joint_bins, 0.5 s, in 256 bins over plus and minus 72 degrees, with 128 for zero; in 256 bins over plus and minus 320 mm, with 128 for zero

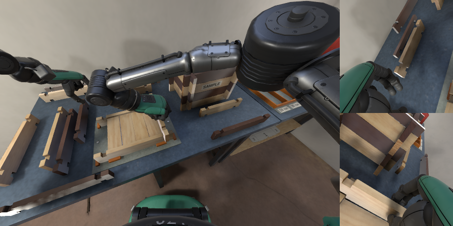R joints 111 -6 -106 89 88 -114 162, 420 44 80, 8 -9 -99, 33 -94 11, 8, tips 15 36 124, 24 59 126, 6 60 125, -10 40 61, -21 38 55. L joints 93 87 -81 116 85 -57 11, 490 334 112, -1 0 -100, -94 33 1, 28, tips 14 -26 124, 23 -68 125, 6 -68 125, -10 -40 66, -21 -39 60. Torso joints 225. Base. Head 0 41. Camera 147 0 421, 65 0 -76, 0 -100 0

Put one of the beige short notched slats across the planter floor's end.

123 128 128 128 123 127 130 0 128 128 128 128 128 128 128 128 128 128 128 128 128 128 128 128 128 128 128 128 128 128 73 128 128 128 128 128 128 128 128 128 128 128 128 128 128 128 128 128 128 128 128 128
